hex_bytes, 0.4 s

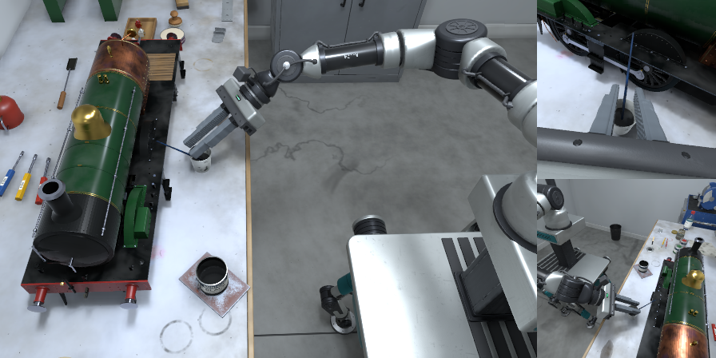R -155 734 653, -75 53 -39, -46 0 89, 25. Camera 811, 2 79 61, 100 -2 0

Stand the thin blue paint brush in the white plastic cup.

97D8014828158067F1666
